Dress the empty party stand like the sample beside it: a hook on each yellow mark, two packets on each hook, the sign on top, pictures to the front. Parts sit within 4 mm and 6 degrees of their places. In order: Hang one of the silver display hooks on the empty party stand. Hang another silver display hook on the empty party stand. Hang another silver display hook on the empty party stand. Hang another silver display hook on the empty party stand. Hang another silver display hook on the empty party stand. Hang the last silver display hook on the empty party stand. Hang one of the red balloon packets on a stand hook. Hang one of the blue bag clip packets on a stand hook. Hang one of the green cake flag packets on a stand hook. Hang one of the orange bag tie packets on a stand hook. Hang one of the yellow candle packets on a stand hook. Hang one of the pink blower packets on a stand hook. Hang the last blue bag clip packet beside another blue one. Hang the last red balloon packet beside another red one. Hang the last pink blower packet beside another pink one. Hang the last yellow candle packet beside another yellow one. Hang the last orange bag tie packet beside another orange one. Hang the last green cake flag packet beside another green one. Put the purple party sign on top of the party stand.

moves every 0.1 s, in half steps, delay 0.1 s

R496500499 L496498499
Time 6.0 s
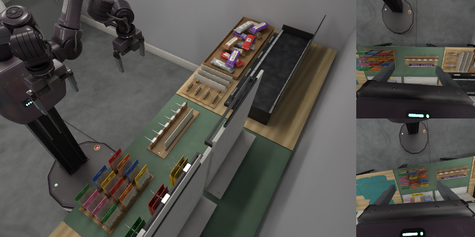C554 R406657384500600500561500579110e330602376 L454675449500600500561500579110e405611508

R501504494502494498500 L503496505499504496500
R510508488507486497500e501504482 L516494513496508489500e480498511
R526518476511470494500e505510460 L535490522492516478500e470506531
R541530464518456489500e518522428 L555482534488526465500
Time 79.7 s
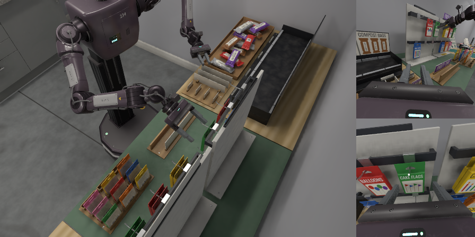C554 R519706386576543451445500416090e397712428 L539743523528505404404500472025e510672623

R382550500508500512500
R380552500510500512500
R380552502510500514500e413514509
R380552504508500514500e409506513
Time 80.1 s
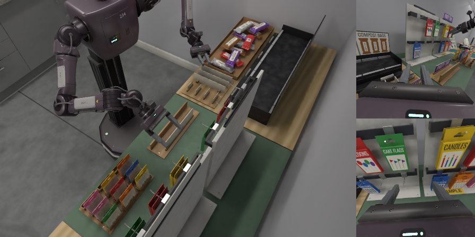C554 R493717386571552453445500416090e378717428 L539743523528505404404500472025e510672623

R382552504e391496520
R384552504504500503500e378482526
R398544505502500500500e382464526
R418536504498500498500e396458529
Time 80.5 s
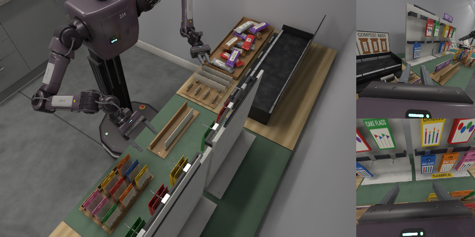C554 R468729387569557455445500417090e353716433 L539743523528505404404500472025e510673623

R428536504497500495500
R436538505495500493500e425476546
R440540506495500493500e444518567
R438544504495500493500e463552587
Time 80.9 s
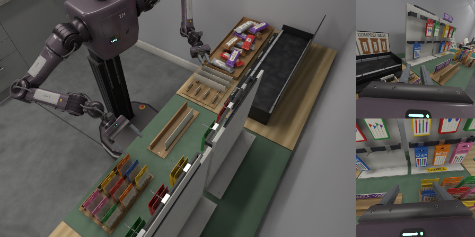C554 R453737388571552454445500416090e331708441 L539743523528505404404500472025e510673623

R434560497493500491500e467554598
R428580492492502488500e470536592
R435584487493502491500e480520568
R452578484495500493500
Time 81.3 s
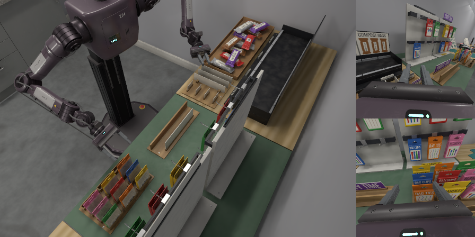C554 R438751387575545451445500417090e323717461 L539743523528505404404500472025e510673623

R472562485
R488538488
R495518493
hold
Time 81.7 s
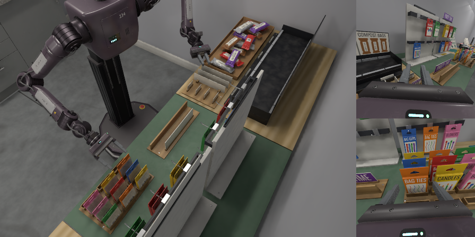C554 R433763383576542450445500416090e323719466 L539743523528506404404500472025e510673623

hold
hold
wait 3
R502498500
hold
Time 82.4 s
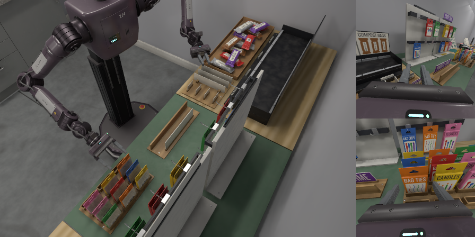C554 R433763383576542450445500416090e323720466 L539743523528506404404500472025e510673623

hold
R500502500
R514508492
R527512484
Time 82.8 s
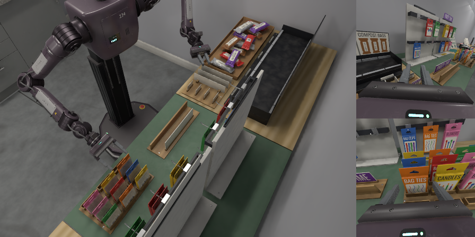C554 R434764383576542450445500416090e323720466 L539743523528505404404500472025e510673623

R530514479
R525514482
R516508491
R507504495500500500484
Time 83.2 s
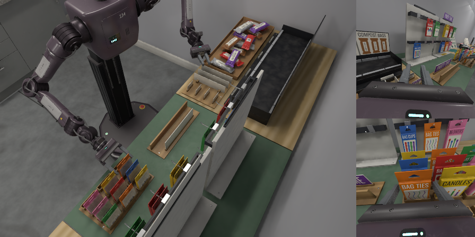C554 R440767379576542450445500416090e329723461 L539743523528506404404500472025e510673623

hold
hold
R500498502
hold
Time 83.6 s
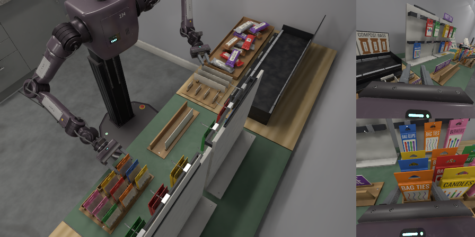C554 R441767378576542450445500416077e330724460 L539743523528505404404500472025e510673623

hold
hold
R498492502
R498482502
R498468502
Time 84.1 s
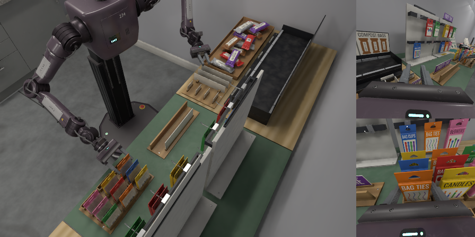C554 R441767379576542450445500416076e330724460 L539743523528505404404500472025e510673623

R499456504
R515448521e496498499
R536444541e504506503
R561444561e516514499
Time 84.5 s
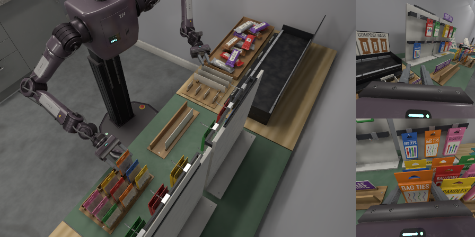C554 R443758380576542450445500416076e329722460 L539743523528505404404500472025e510673623

R579448572e532524491
R593456571e553538485
R605466563e576546483
R613478550e594550484
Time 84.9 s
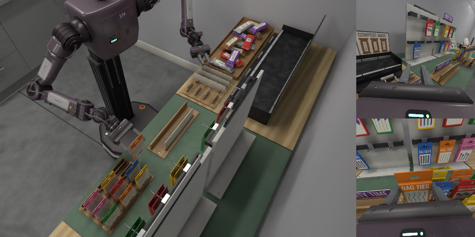C554 R459747395576543450445500417076e336727458 L539743523528505404404500472025e510673623

R617488540e606548484
R620496535e614540487
R621502531e615528489
R621506529e617516492
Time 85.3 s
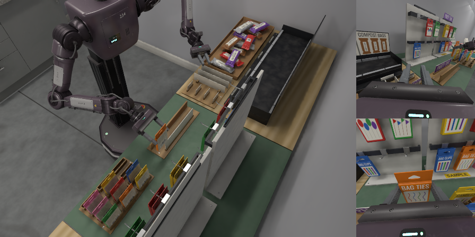C554 R486744404576543450445500416076e359738455 L539743523528505404404500472025e510673623

R621508527e617506494
R619510529e613488481
R615512528e607478482
R598510521
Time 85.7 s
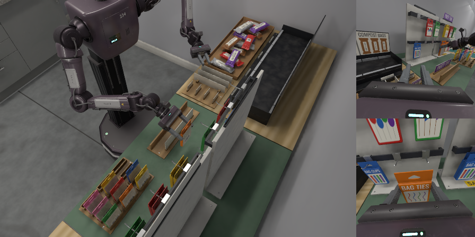C554 R511746410576543450445500416076e384739452 L539743523528505404404500472025e510673623

R580508520
R553506511
R530506503
R510504500
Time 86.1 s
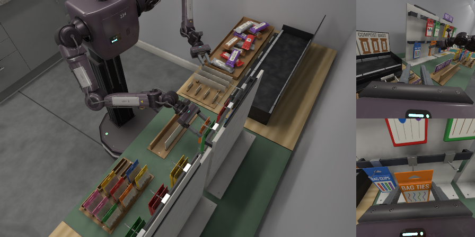C554 R533748415576542450445499416076e402734452 L540743523528505404404500472025e510672623

hold
hold
hold
hold
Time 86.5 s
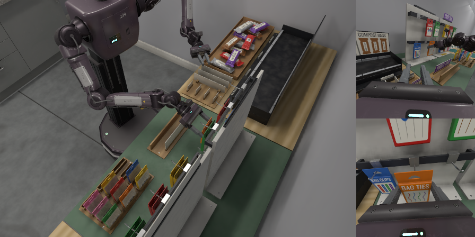C554 R535748415576542450445500416076e404734452 L539743523528505404404500472025e510672622

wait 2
R494498499
hold
R496498499
R498498500
hold
R503500496
